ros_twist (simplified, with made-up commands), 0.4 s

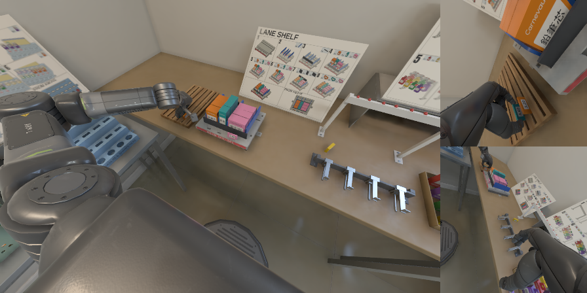R 294 -402 210, 0 0 -100, 71 70 1, 79, tips 15 0 124, 24 94 126, 6 94 125, -10 40 66, -21 39 60. L 445 458 40, 1 48 -88, -100 1 0, 21, tips 15 -21 124, 15 -71 125, 7 -44 68, -10 -40 61, -21 -39 55. Base. Head 29 52. Camera 84 37 499, 49 30 -82, 49 -87 -3

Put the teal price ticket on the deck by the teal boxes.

right_twist: {linear: {x: 0.000, y: 0.000, z: 0.000}, angular: {x: 0.00, y: 0.00, z: 0.00}}
right_gripper: {position: 0.079}
right_thumb: {thumb_x: 0.000, thumb_y: 0.000, thumb_z: 0.000}
right_index: {index_x: 0.000, index_y: 0.000, index_z: 0.000}
right_middle: {middle_x: 0.000, middle_y: 0.000, middle_z: 0.000}
right_ring: {ring_x: 0.000, ring_y: 0.000, ring_z: 0.000}
right_little: {little_x: 0.000, little_y: 0.000, little_z: 0.000}
left_twist: {linear: {x: -0.001, y: -0.012, z: 0.101}, angular: {x: -0.01, y: 0.01, z: -0.08}}
left_gripper: {position: 0.007}
left_thumb: {thumb_x: -0.002, thumb_y: 0.002, thumb_z: 0.000}
left_index: {index_x: 0.000, index_y: 0.000, index_z: 0.000}
left_middle: {middle_x: 0.000, middle_y: 0.000, middle_z: -0.008}
left_ring: {ring_x: 0.000, ring_y: -0.001, ring_z: -0.004}
left_little: {little_x: -0.002, little_y: -0.001, little_z: -0.005}
cmd_vel: {linear: {x: 0.000, y: 0.000}, angular: {z: 0.000}}
head: {pan: 0.00, tilt: 0.00}
